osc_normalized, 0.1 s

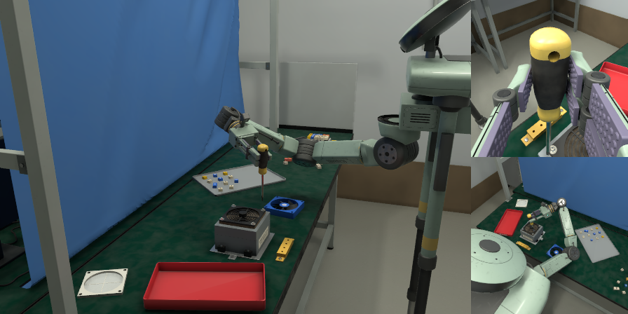R 623 217 284, -71 64 -31, 68 73 -4, 31. Base. Camera 257 1463 712, 32 -89 -31, -94 -33 -2

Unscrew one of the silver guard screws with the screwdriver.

[-0.001, 0.002, -0.027, 0.044, 0.030, 0.006, 0.63, 0.000, 0.000, 0.000]
